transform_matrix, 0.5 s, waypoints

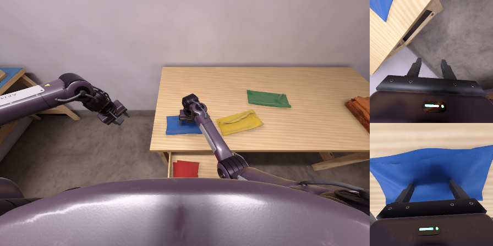R 539 -25 823, 0 0 -100, 2 -100 0, 92. L 486 332 951, 25 -1 -97, -69 71 -18, 50. Base. Head 0 58. Camera 125 3 1500, 53 0 -85, 0 -100 0
right matrix: 1.000 0.024 0.002 0.539 0.024 -1.000 -0.002 -0.025 0.002 0.002 -1.000 0.823; gripper: 0.092
left matrix: -0.685 -0.686 0.245 0.486 -0.709 0.706 -0.005 0.332 -0.170 -0.177 -0.969 0.951; gripper: 0.050
base: 0.000 0.000 0.000
head: 0.000 1.014

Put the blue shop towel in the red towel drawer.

right matrix: 1.000 0.021 -0.002 0.539 0.021 -1.000 -0.003 -0.026 -0.002 0.003 -1.000 0.811
left matrix: -0.685 -0.687 0.244 0.478 -0.709 0.706 -0.004 0.349 -0.169 -0.175 -0.970 0.954
